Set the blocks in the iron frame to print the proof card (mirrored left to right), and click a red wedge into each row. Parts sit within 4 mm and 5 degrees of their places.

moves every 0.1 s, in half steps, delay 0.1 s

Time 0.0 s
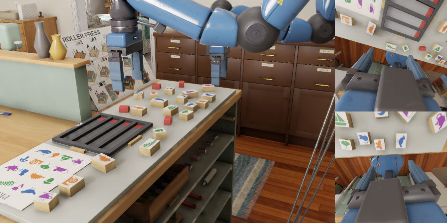C522 R543593535500600500536500593094e621548524 L474570456500600500536500593094e548534435

hold
B501500496
B504499486
B509498472
B513497459
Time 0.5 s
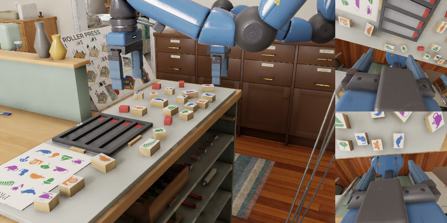C522 R545592538500600500539500592094e621548524 L474569460500600500538500592094e547534437

B517495448
B519494439
L499500504 B521494432
B522494428
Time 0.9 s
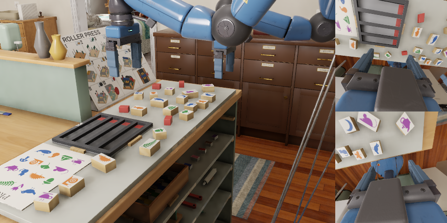C522 R552593558500600500554500584094e625548530 L469570493500600500554500584094e538534455

B522494428
B521494430
B519494435
B518495442
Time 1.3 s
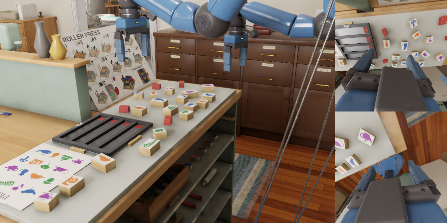C522 R566593580500600500571500571094e632548537 L471570535500600500571500571094e530534482

B515496452
B511497463
B507498476
B503499489
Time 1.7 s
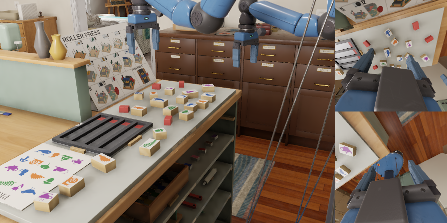C522 R578593592500600500580500560094e638548540 L478570561500600499580500560094e529534502

hold
hold
hold
hold
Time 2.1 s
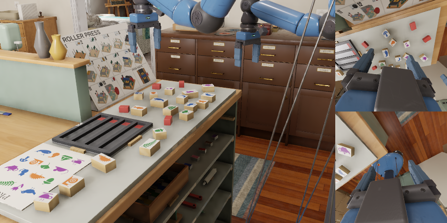C522 R579593592500600500580500560094e638548541 L478569562500600500580500560094e529534505

hold
hold
R500508500e500510500 L500508500e500510500
R501524498e500526500 L501524498e500526500
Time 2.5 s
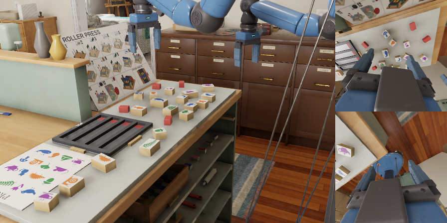C522 R579593593500600500580500560094e638548541 L478570562500600500580500560094e529534505

R501538498e500538500 L501538498e500538500
R500546500e500542500 L500546500e501542498
R500546500e500542500 L500546500e501542498
R500536500e500540500 L500536500e500540500
